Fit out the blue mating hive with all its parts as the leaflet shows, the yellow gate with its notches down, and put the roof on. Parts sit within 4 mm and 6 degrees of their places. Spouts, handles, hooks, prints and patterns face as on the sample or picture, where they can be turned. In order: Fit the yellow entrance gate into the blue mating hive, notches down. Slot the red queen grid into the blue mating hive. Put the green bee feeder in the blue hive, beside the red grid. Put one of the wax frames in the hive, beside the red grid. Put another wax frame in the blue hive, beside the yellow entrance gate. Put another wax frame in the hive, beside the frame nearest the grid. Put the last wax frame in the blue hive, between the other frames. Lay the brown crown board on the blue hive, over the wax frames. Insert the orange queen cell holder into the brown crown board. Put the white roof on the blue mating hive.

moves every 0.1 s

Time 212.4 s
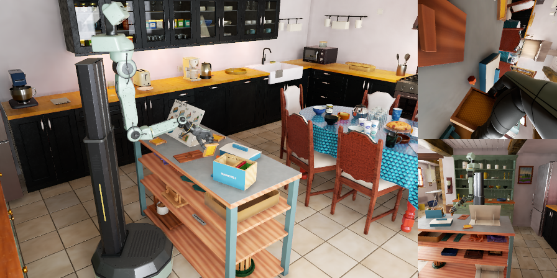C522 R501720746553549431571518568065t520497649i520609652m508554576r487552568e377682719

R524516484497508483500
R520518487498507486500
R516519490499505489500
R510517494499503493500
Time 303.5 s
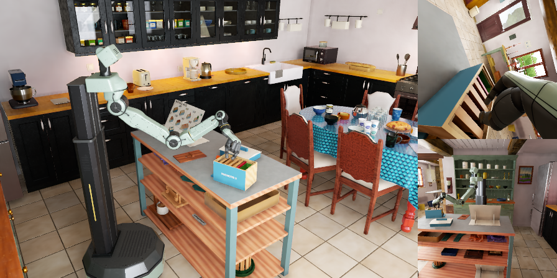C522 R529710690473586457579494439009t520537649i521576650m508553582r487549574e441698724

R500494500m500499506r500499505
Rr500499504
Rt500499500m500500503
hold
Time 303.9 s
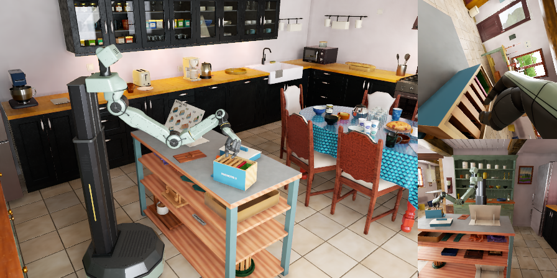C522 R529708690473586457579494439008t520537649i521576650m508552588r487548579e441697724

hold
hold
hold
hold
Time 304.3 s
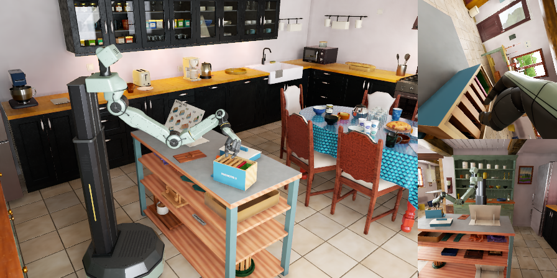C522 R529708690473586457579494439009t520536649i521576650m508552589r487549580e441697724

R498493504501499499500t500496500i500504500
R494488509502497499500t500493500i499507500
R487490520504492498500t500493500i499508500
R480495531507487496500
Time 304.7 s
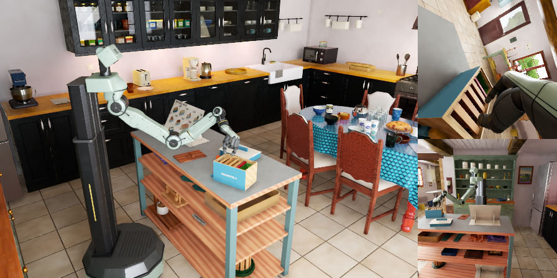C522 R526705694478588458582494444018t519530649i520582650m508552590r487549580e439700725

R475501538508484496500
R471506542508482497500
R468510544508480498500
R465513546508478498500
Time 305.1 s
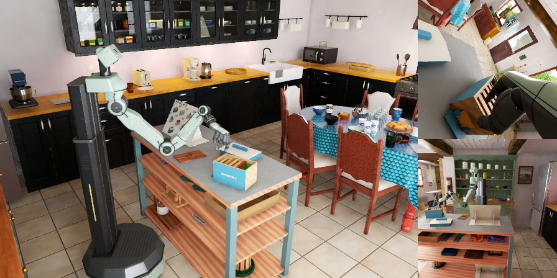C522 R514707713494593465595494468021t519528649i520585650m508552590r487549580e426713729

R463515546509478499500
R462515546509479501500
R463516546509481502500
R463517546510483502500
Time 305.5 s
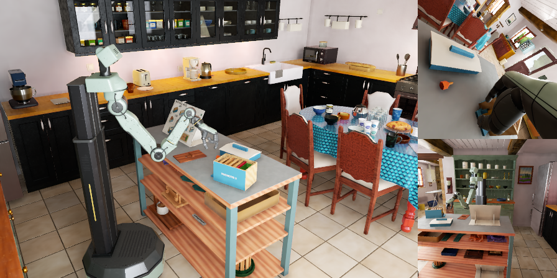C522 R498714733505597477600495499021t519528649i520585650m508552590r487549580e411723730

R463517546511484503500
R463517545512486503500
R463517544511487503500
R463518543509486503500
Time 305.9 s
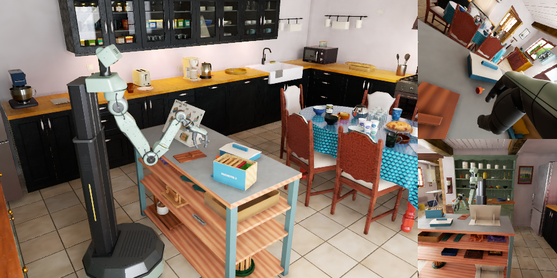C522 R482721754505600493598496521021t519528649i520585650m508552590r487549580e397730730

R465518539507486502500
R469518532505488502500
R475518524503490502500
R483519516502493502500
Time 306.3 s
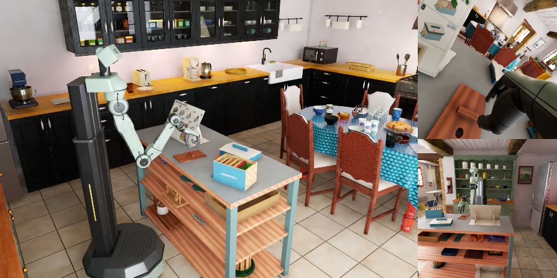C522 R468729768504600500592497538021t519528649i520585650m508552590r487549580e385734729

R491516509501496501500
R496510505
R499506502
R500502500
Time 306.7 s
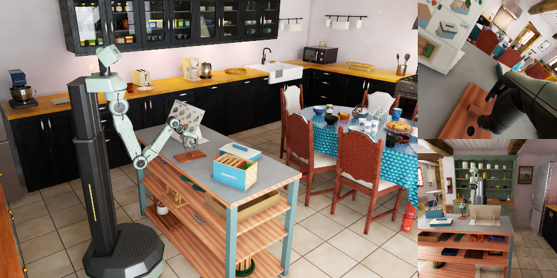C522 R465734771503600501591497542021t519528649i520585650m508552590r487549580e380736728

hold
hold
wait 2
R500506500500499501500t500504500i500496500
R501512500t500505500i500495500
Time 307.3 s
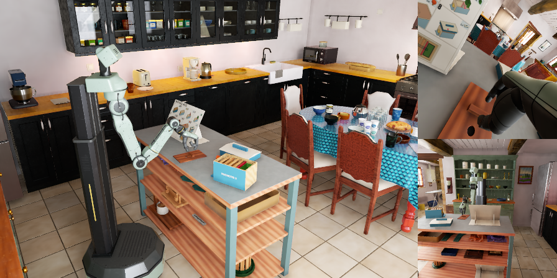C522 R465735771502600501591498542020t519529649i520584650m508552590r487549580e380736727

R501515500t500505500i500495500
R500516500t500502500
R499513500t500506499i501493499m500500498r500500498
R500509500t500501500i500499500m500500501r500500501
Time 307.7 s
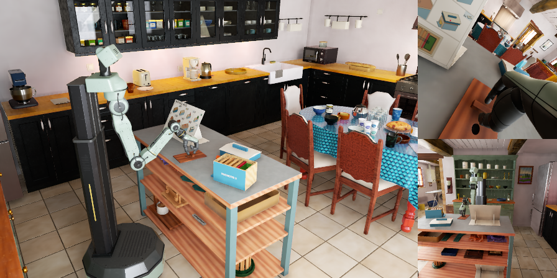C522 R465741771502600501591498542012t520534648i520578650m508552589r487549579e376737726

R500505499t500503499i500496499m499500500r500500499
R500502499t500498500i500502500m500500501r500500501
R500500500
Rt500498501
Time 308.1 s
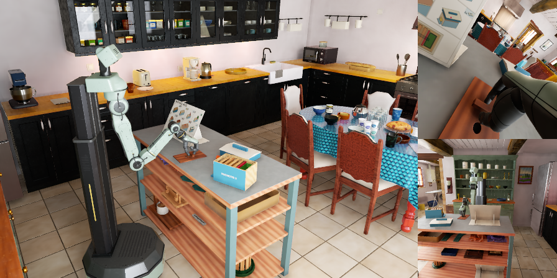C522 R465743771502600501591498542011t520534648i521578650m508552589r487549580e375737725

Rt500500501i500500501
Rt500504500i500497500
Rt500505500i500496500
Rt500505500i500495500
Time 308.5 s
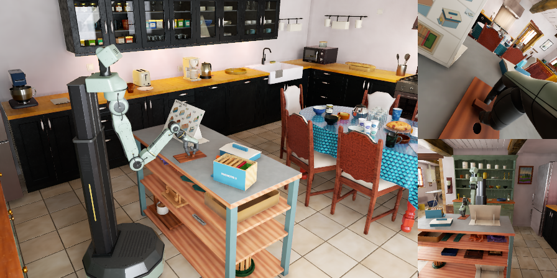C522 R465743771502600501591498542006t520538649i521575650m508552590r487549580e375737725

Rt500504500i500496500
Rt500504500i501495500
Rt500501500i500498500
Rt500508497i501492497m500500498r500500498
Rt501515495i502484494m500499496r500500496
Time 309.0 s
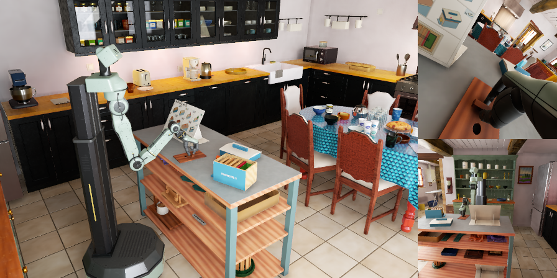C522 R465743771502600501591498542002t520540648i521572650m508552588r487549579e375737725

Rt502520493i503480493
Rm500500496r500500496
Rm500500496r500500497
Rm500500496r500500497
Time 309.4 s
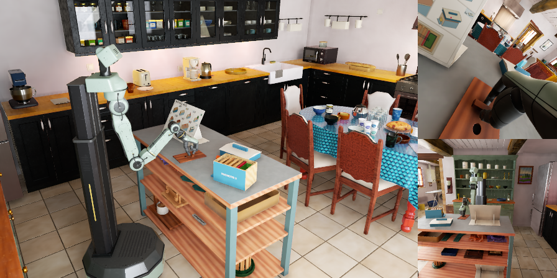C522 R465743771502600501591498542001t520541648i521571650m508552583r487549574e375737725

Ri503482493m500500496r500501497
hold
R500499500m500500496r500501497
R500492500
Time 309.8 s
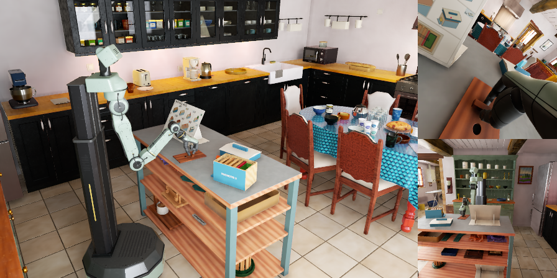C522 R465742771502600501591498542001t520541648i521570650m508552579r487550570e375737725

R502484499500501499500t502520493m500501497r500501497
R510474494500506498500
R518465488499511497500
R527460481499515495500
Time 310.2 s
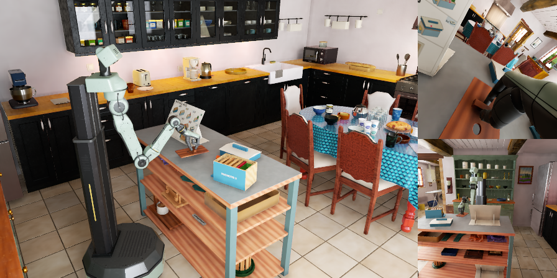C522 R471730767506600500595494531002t520541648i521571650m508553577r487551568e383735728

R534461475498518494500
R537464470498519495500
R538468466498518496500
R538474462498516498500
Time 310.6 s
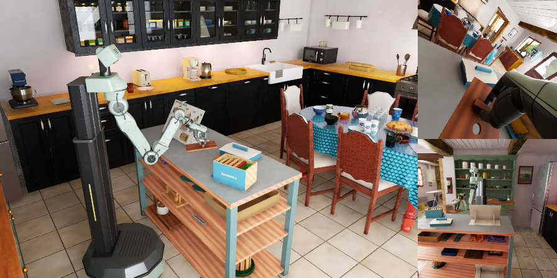C522 R488714753512599496599488504002t520541648i521571650m508553577r487551568e399729732

R538478458498515500500
R538482456499514501500
R537485454499513501500
R536488452500513501500
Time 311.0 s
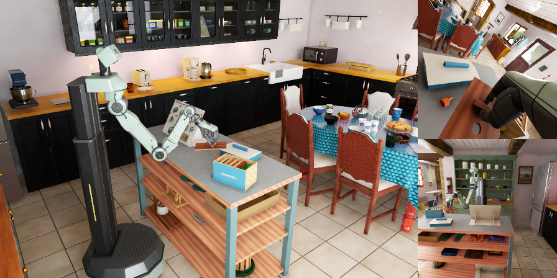C522 R505707733509599493598490484002t520541648i521571650m508553577r487551568e415721729

R536489451502514502500
R536490451503514502500
R536490450503514501500
R535492450503515501500
